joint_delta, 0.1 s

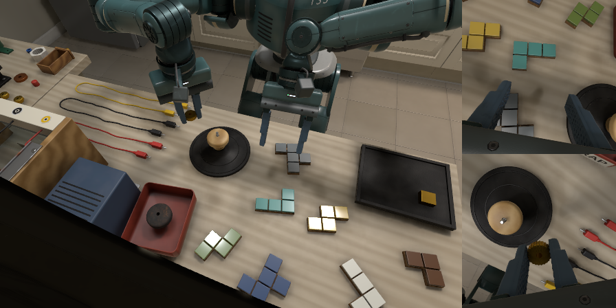R joints 101 36 -80 98 -79 104 -160, 452 -143 129, 1 0 -100, 69 -72 1, 25. L joints 127 26 -112 120 -97 72 -82, 449 68 105, 54 2 -84, 6 -100 2, 68. Torso joints 267. Base. Camera 794 107 555, -52 -24 -82, -35 94 -5

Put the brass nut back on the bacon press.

R497440485496499474483475 L504581473519478491439500 T499 B500500500
